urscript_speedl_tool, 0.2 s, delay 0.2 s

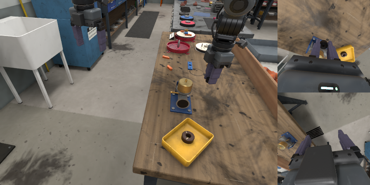R -174 234 569, 0 100 0, -90 0 43, 94. L 287 344 516, 0 100 0, 11 0 -99, 26. Base. Camera 483, 1 63 78, 100 -1 0

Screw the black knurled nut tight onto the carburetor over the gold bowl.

speedl(in_tool([0.000, 0.000, 0.000, 0.00, 0.00, 0.00]), a=5) # right
rq_move(0) # right
speedl(in_tool([-0.170, -0.027, -0.004, -0.01, -0.01, -0.12]), a=5) # left
rq_move(255) # left
set_base([0.000, 0.000, 0.00])
